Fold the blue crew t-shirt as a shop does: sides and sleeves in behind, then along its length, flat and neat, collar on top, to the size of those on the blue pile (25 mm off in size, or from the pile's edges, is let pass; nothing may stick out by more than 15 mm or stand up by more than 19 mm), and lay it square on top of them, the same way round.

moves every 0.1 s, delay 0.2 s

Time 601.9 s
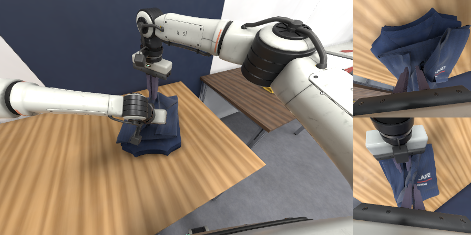C545 R479580362486598511409483538004e549520309 L482605348504582557400499508024e411526288 E492545

L502494477498498500500
L503494477498498500500e501491499
L503494478498498500500e501491499
L503496480499498500500e502494500
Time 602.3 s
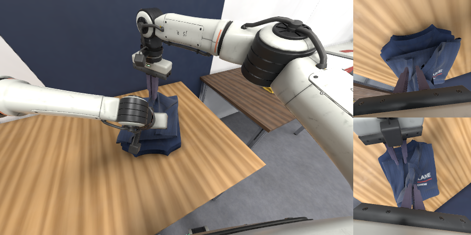C545 R479580362486598511409483538004e549520309 L483602337502583555400499504024e411523287 E492545

L502498488
hold
L500500500
hold
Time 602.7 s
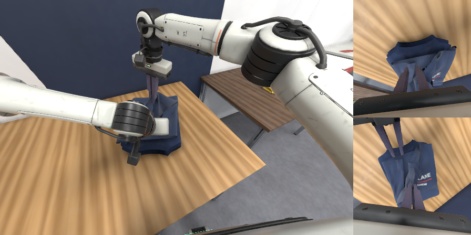C545 R479580362486598511409483538004e549520309 L484601330501584555400500502024e412522287 E492545

hold
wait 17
L501500505500500500494
L503500510501500500500
L504501513502499499500
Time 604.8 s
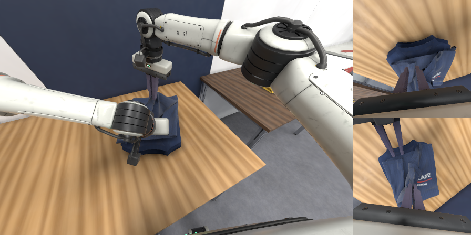C545 R479580362486598511409483538004e549520309 L484601331501584555400500502024e412522288 E492545

L504501516503499499500
L504501518504499500494
L504501520504499500494
L505502522504499500500
